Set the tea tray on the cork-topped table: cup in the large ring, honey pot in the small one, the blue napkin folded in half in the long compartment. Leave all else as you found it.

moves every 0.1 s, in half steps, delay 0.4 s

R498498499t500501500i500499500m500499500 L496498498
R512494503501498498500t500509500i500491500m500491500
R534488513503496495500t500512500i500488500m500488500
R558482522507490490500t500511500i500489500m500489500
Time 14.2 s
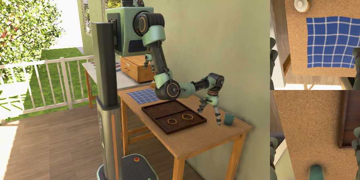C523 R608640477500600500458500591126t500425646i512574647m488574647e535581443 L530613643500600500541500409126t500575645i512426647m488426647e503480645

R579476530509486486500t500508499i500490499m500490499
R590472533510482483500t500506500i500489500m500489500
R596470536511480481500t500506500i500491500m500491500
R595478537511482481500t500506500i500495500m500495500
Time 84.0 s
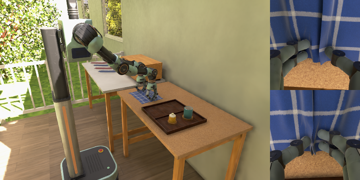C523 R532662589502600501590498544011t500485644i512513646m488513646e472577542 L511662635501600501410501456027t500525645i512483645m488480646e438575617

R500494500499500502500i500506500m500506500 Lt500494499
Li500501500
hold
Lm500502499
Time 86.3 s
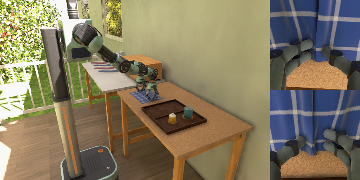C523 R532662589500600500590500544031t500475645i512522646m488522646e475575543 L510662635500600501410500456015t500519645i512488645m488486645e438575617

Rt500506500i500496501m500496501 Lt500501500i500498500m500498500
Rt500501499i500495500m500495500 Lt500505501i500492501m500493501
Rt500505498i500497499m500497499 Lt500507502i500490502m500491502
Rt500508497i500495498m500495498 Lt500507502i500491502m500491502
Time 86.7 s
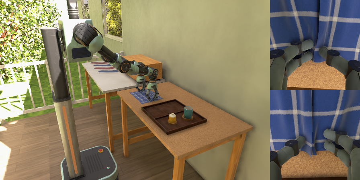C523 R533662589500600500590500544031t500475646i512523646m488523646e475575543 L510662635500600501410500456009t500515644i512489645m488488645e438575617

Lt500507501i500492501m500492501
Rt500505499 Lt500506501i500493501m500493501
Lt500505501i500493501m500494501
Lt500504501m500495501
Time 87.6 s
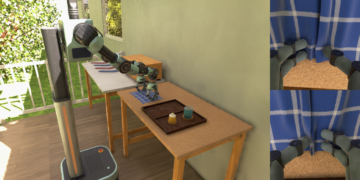C523 R533662589501600500590499544017t500484644i512518646m488517645e474575543 L511662635500600501410501456028t500523645i512478647m488478646e438576616

R491504496500500500500m500498500 L498504499501500498500t500499500i500499500m500500501
Rm500498500 L497506501502500496500t500505501i500494501m500495501
R491504496500500500500t500501500m500498500 L494506499t500507501i500492501m500493501
R491504496500500500500i500495499 L490506498t500508501m500493501
Rt500501500 L488506497t500509501m500494500
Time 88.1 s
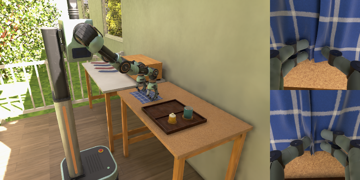C523 R533662589501600501590499544015t500485644i512518646m488516646e474576542 L511662635500600501410501456022t500520645i512481646m488481646e438576616

Rt500501500i500495499m500499500 L487506494t500510502m500494501
L485506493t500509502i500497501m500494501
Rt500501500m500499500 Lt500510502
Ri500495499 L489506495i500499500
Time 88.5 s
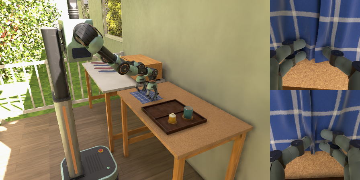C523 R533662589502600501590497544013t500486644i512518646m488514646e472577542 L511662635502600501410502456029t500522644i512475646m488477646e436577616

Rt500501500i500495499m500499500 Lt500509502
hold
Ri500495499
Rt500501500i500494499m500499500 Lt500500501i500503500m500502500
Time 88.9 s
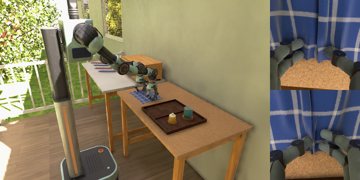C523 R533662589502600501590497544011t500487644i512517646m488513646e472577542 L510662634502600501410503456037t500526645i512472647m488472647e435579614

R493504497500500500500 L490506498498500504500t500497500i500505499m500505499
L490506498496500505500t500496500
R495504497500500500500 L490506498t500496499i500504499m500506499
R495504497501500498500i500499500 L489506495m500507499
Rt500499501 L487506494t500498500i500502500
R496502498501498498500t500498502i500501501m500501501 L485506493i500502500
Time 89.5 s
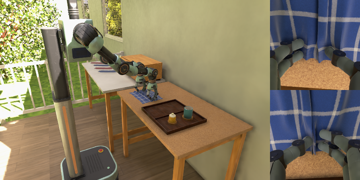C523 R533662589503600502590497544009t500488644i512515646m488512646e472577542 L509662634501600501410502456035t500525645i512474647m488472647e435579614

L485506493t500499500m500507499
R496504498501500498500 L487506494t500502501i500499501m500500501
Rt500498501 L487504494t500500501i500502501m500504501
L487504494i500500501m500501500
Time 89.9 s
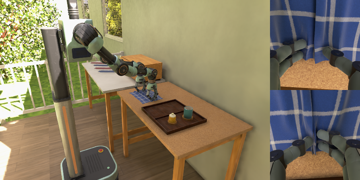C523 R533662589504600502590496544007t500488644i512512645m488513646e470579541 L509662634501600500410501456029t500521644i512478646m488472646e434579614

L487506494t500496499i500503499m500505499
L487506494t500495499i500504499m500507499
Lm500507499
hold
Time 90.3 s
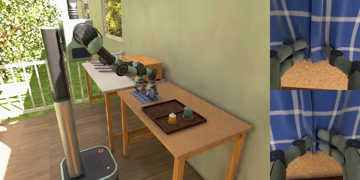C523 R533662589505600503590495544008t500488644i512513646m488513646e470579541 L508662633501600500410501456029t500522645i512477646m488473647e433581614

Lt500503501i500499501m500501500
Lt500500501i500500501m500502500
Lt500497499i500503499m500505499
Li500503499
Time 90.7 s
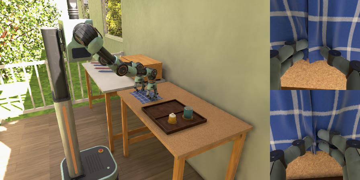C523 R533662589505600503590495544008t500488644i512513646m488513646e470579541 L507662633501600500410501456022t500517644i512481646m488473647e432582613

R498498499 L498498499500500500500t500496499
Lt500498500
Li500502500m500504500
R496500498 L498498499t500499500i500502500m500503500
Li500502500
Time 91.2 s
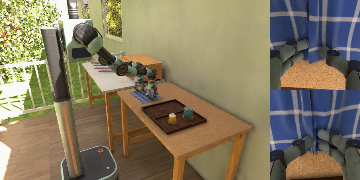C523 R533662589505600503590495544009t500487644i512513646m488513646e470579541 L507662633501600500410501456018t500514644i512483646m488475646e432582612

Rt500503500i500496500m500495500 Lt500502502i500502501m500503501
R496502498t500503501 L497500501i500501501m500503501
Rt500503501i500496500m500495500 L497502501m500504501
Rt500499500i500496500m500495500 Lm500505500
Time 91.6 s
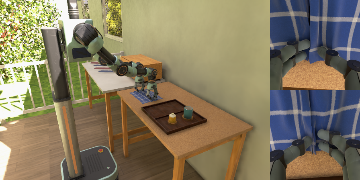C523 R533661589505600503590495544009t500487645i512513646m488513646e470579541 L507662633501600500410501456014t500513644i512484646m488478646e432582612

Ri500496500m500495500 L498504499500500500500t500499500m500503500
R500504500i500496500m500495500 Lt500496499i500503500m500504499
Ri500495500m500495500 L498504499500500500500t500494498i500504499m500504498
Ri500495500m500495500 Lt500495498
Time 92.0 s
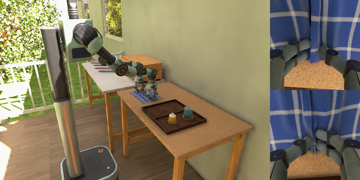C523 R533661589505600502590495544003t500489646i512509646m488509647e470579541 L507662633501600500410501456015t500515645i512485646m488480647e432582613

Rt500499500i500495500 L499504502501500498500t500497499i500502499m500502499
Rt500503499i500499499m500496498 L497502501i500501500
Rt500507498i500497498m500495497 Lt500500501i500499501m500499501
Ri500498498 Lt500501501
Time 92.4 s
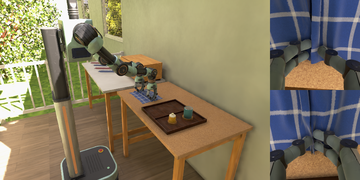C523 R533661589505600503590494544000t500486645i512503647m488504647e470579541 L507662633502600500410502456009t500511644i512488646m488484646e432581613

hold
hold
hold
hold
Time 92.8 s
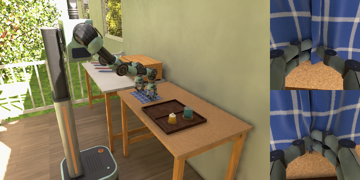C523 R533662589505600502590495544000t500488645i512502646m488502646e470579541 L507662633502600501410502456008t500511645i512488646m488483646e432582613

L500496500
L499490502t500505501i500497500m500498500
L504488502499500502500t500508501i500494500m500497500
L505492503498500504500t500509500i500493500
L507496503498500504500t500506500
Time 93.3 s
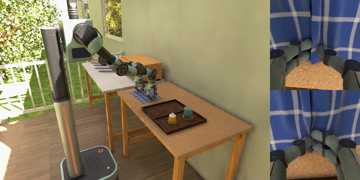C523 R533662589505600502590495544000t500488645i512502646m488502646e470579541 L507662633502600501410502456008t500511645i512488646m488483646e432582613

L505498503
hold
hold
L499504502
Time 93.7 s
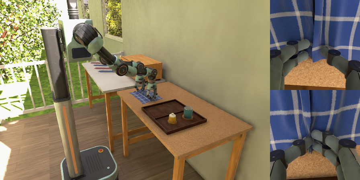C523 R533662589504600502590495544000t500488645i512502646m488502646e470579541 L508660634500600500410500456022t500520645i512481646m488481646e434579614

L499508502
L498508499
L498506499
L498504499
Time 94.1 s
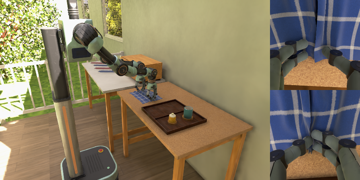C523 R533662589504600502590495544000t500488645i512502646m488502646e470579541 L509661634500600500410500456023t500521645i512480647m488480646e435578615

hold
Lm500499501
hold
Lt500496500i500503500m500503500
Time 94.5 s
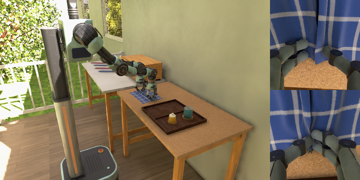C523 R533662589505600502590495544000t500488645i512502646m488502646e470579541 L509662634500600500410500456023t500521645i512481646m488481646e436577616

L495504497t500495500i500504500m500504500
L493504497i500504500
L493504497501500498500t500496499i500502500m500502500
L493504497t500494498i500504499m500505499
L493504497t500494498
L493504497
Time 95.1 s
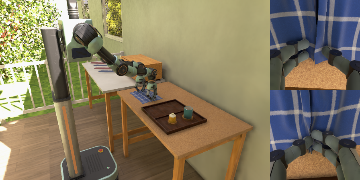C523 R533662589505600502590495544000t500488645i512502646m488502646e470579541 L509662634500600500410500456020t500520646i512483646m488482646e436578615

L491504496t500497499m500504499
L491504496i500502500
Lm500505499
L493504497
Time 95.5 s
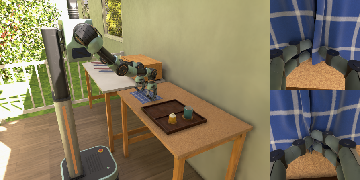C523 R533662589504600502590495544000t500488645i512502646m488502646e470579541 L508662634501600500410501456011t500514644i512487646m488484646e434580614

Lt500499500
hold
hold
Lt500500501
hold
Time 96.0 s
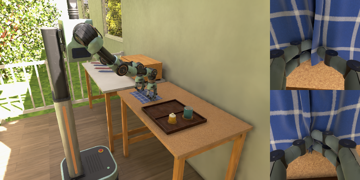C523 R533662589504600502590495544000t500488645i512502646m488502646e470579541 L508662634501600500410502456007t500511644i512489646m488486646e433581613

L493504497t500499500i500501500m500504499
L492506494500500500500
Li500502499m500504499
L491504496t500499500
L491504496
Li500501500
hold
Lm500504499
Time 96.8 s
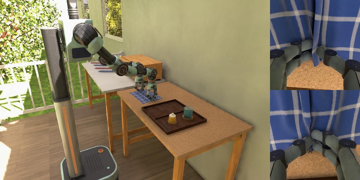C523 R533662589504600502590495544000t500488645i512502646m488502646e470579541 L507662633502600501410502456005t500510644i512489645m488487646e432582613

hold
Li500501500
hold
Lt500499500m500503500
Lm500503500
hold
Rt500507498i500495498m500494498 Lt500496499i500504499m500506499
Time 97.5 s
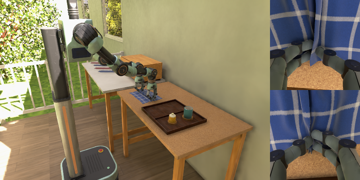C523 R533662589504600502590495544000t500488645i512502646m488502646e470579541 L507662633502600501410502456003t500509643i512490645m488489645e432582613

Rt500510496i500493497m500492497 Lt500494498i500506498m500507498
Li500506498m500508498
R498502499 Lt500494497i500506498
R498500499m500493496 L493502497
R498498499 L493500497
R498494499502500501500 L495496497m500508497
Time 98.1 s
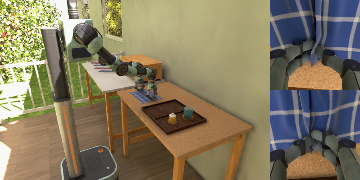C523 R533662589504600502590495544000t500488645i512502646m488501646e470579541 L507662633502600501410502456000t500507644i512491645m488489646e432582613

R498488499500500504500 L496490498496500505500
R499478497500500509500 L498480499493500506500i500506498
R498470499501500512500 L497470501492500507500
R496464498503502512500 L497464501492502507500
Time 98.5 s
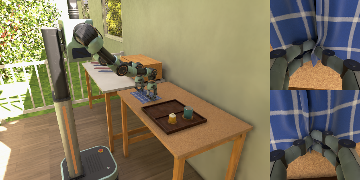C523 R533661589504600503590495544000t500489645i512502646m488501646e470579541 L507662633502600501410502456000t500507643i512492645m488491646e431582612

R495458497502504514500 L499458502493504506500
R495456497500504513500 L499458502494506504500
R494462499501504512500 L497462501496506505500
R495474497501504507500 L497472501
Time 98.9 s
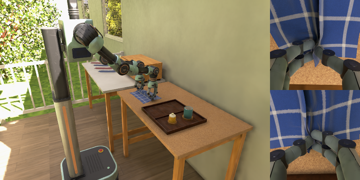C523 R533656589496600504590502543000t500489645i512502646m488501646e472578541 L507656633496600495410494457000t500507643i512492646m488493645e434580615

R496486498500502504500
hold
L498498499
hold
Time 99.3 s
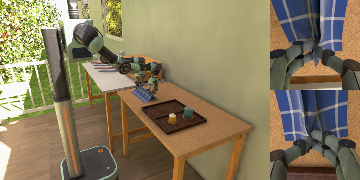C523 R532649589488599505591509541000t500489645i512502646m488501646e474576541 L507649634493599492409491460000t500507643i512492646m488493645e435579615

hold
R486480498500508504500 L499480506497508501500
R475462497501516512500 L503462512496516500500
R465454499501520516500 L505452518498522499500
R461458499500524520500 L503456517502524496500
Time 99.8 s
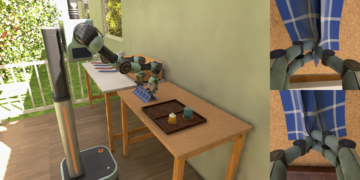C523 R532648589487599505591510541000t500489645i512502646m488501646e475576541 L507649634493599492409490460000t500507643i512492646m488493645e435579615

R458468500498526523500 L505466518504526495500
R458482500496524522500 L504480515507526494500
R459490503496524522500 L506488516507526494500
R460496506496524522500 L505496513504526495500
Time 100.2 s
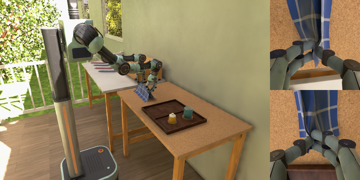C523 R526641589479597507594518529000t500489645i512502646m488501646e472578540 L508641637492599491405490472000t500507643i512492646m488493645e436577617

R458498505494524523500 L508496512503526497500
R457498507493524525500 L507496510505526498500
R460498510493522525500 L507496510504526500500
R460498510493520525500 L507498508503526499500
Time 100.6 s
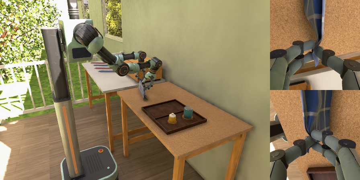C523 R519637590466594510594532513000t500489645i512502646m488501646e472579540 L509638640495600496401494488000t500507643i512492646m488493645e436577617

R459502512491520524500 L507500508503526499500
R457506513489522524500 L505504504502526501500
R458512514487522523500 L505510504502526501500
R458520516487520523500 L505518503500526500500
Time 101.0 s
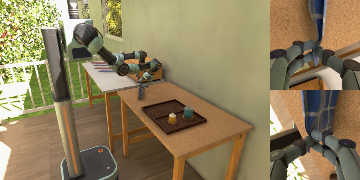C523 R510637592452587513587549495000t500489645i512502646m488501646e472579540 L511637643496600500400496508000t500507643i512492646m488493645e438575618

R462522515488516516500 L504522502500524500500
R467522514490514513500 L504520502502520501500
R481512507494508508500 L500510500
hold
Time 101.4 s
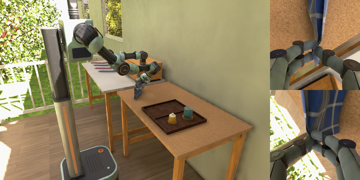C523 R500639596437577515573564475000t500489645i512502646m488501646e473577541 L514639644496600503405495530000t500507643i512492646m488493645e440572620

hold
R495498496
hold
hold
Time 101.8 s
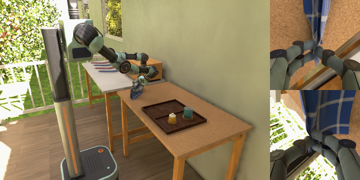C523 R495643598432572515564568465000t500489645i512502646m488501646e475574543 L515643645495600503409494541000t500507643i512492646m488493645e442570620

hold
hold
hold
B501501497
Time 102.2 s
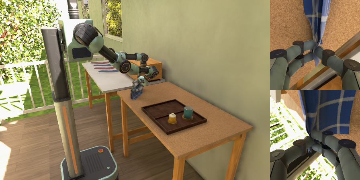C523 R494644598432572515564568465000t500489645i512502646m488501646e475575542 L515643645495600503409494540000t500507643i512492646m488493645e442570620

B503502489
L498498499 B506505478
B509508466
B512510455
B514512446
B517514437
